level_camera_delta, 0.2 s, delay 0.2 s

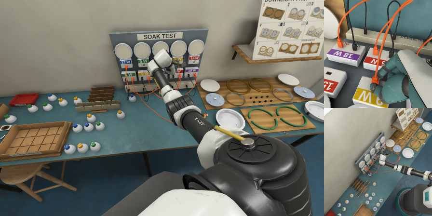R 100 470 773, 44 11 89, -6 99 -9, 0, tips 17 40 123, 16 57 126, 7 45 63, -10 43 56, -22 42 51. Base. Head -36 50. Camera 717, 0 76 65, 100 0 0

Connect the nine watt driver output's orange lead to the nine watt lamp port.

R501499503501500500500t500499500i500501500m500500501r500500500l500500500 B500500500
